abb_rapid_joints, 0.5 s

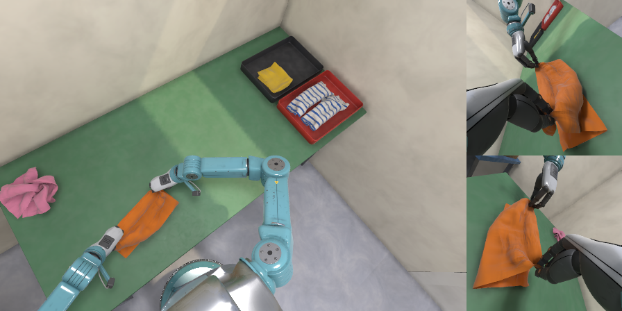R joints 64 52 -78 103 76 -36 -26, 496 -152 897, 21 6 -98, 35 93 13, 0, tips 16 43 124, 21 57 125, 4 49 126. L joints 57 43 -75 118 42 -53 8, 436 74 896, 22 3 -98, -42 90 -6, 0, tips 14 -36 125, 23 -48 125, 3 -46 125. Torso joints 336. Base. Camera 169 -84 1939, 23 -34 -91, -63 -76 13
T_ROB_R: MoveAbsJ [63.7,51.7,-77.6,102.8,76.4,-36.5,-26.4], vmax, fine, tool0;
T_ROB_R: g_MoveTo 0.0;
T_ROB_R: Set_thumb [16.1,42.7,124.1];
T_ROB_R: Set_index [21.2,56.7,125.1];
T_ROB_R: Set_middle [3.8,49.2,126.2];
T_ROB_L: MoveAbsJ [56.8,42.6,-74.8,118.0,42.4,-52.9,7.7], vmax, fine, tool0;
T_ROB_L: g_MoveTo 0.0;
T_ROB_L: Set_thumb [14.4,-36.2,124.7];
T_ROB_L: Set_index [22.6,-48.2,124.9];
T_ROB_L: Set_middle [3.4,-46.0,125.1];
Set_torso [335.6];
Set_base [0.0,0.0,0.0];

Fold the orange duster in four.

T_ROB_R: MoveAbsJ [62.6,62.4,-73.9,119.7,66.6,-33.8,-17.8], vmax, fine, tool0;
T_ROB_R: Set_thumb [16.0,53.3,120.1];
T_ROB_R: Set_index [20.5,50.9,122.9];
T_ROB_R: Set_middle [4.8,44.3,122.7];
T_ROB_L: MoveAbsJ [59.6,43.5,-74.7,133.3,33.4,-64.1,14.0], vmax, fine, tool0;
T_ROB_L: Set_thumb [16.5,-51.7,119.1];
T_ROB_L: Set_index [20.4,-39.5,121.0];
T_ROB_L: Set_middle [4.7,-42.4,122.2];
Set_torso [334.7];
Set_base [0.2,0.0,0.0];
